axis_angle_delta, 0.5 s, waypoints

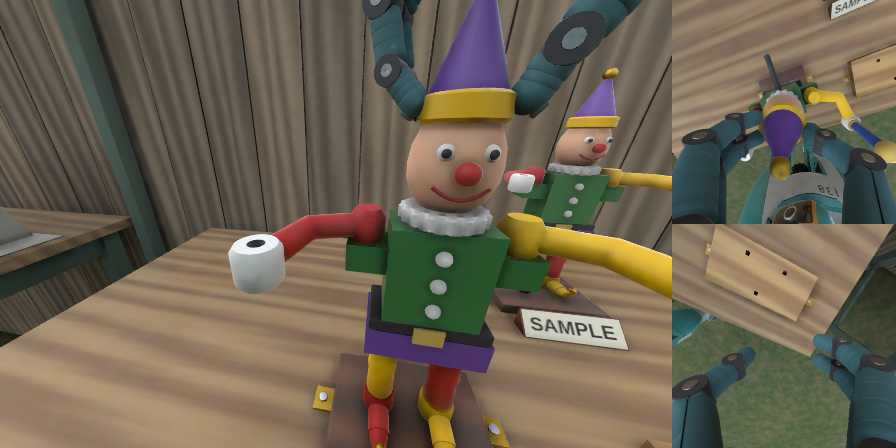R 354 -395 1006, 0 0 -100, 69 -73 0, 60, tips 0 -39 145, 12 38 146, -12 38 147. L 353 33 1082, 2 2 -100, -15 -99 -2, 38, tips 0 28 145, 12 -29 147, -12 -27 147. Base. Head 25 22. Camera 192 39 1059, 84 39 -38, 42 -91 0

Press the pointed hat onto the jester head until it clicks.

right position: 0.0 0.0 -0.1; rotation: 0.02 1.00 0.04 0.1; gripper: 6.1; thumb: 0.0 0.0 0.1; index: 0.0 0.0 0.0; middle: 0.0 0.0 0.0
left position: 0.0 0.0 0.0; gripper: 5.7; thumb: 0.0 1.2 0.0; index: 0.0 -1.1 -0.1; middle: 0.0 -1.3 -0.1
base: 0.0 0.0 0.0
head: -0.1 0.0
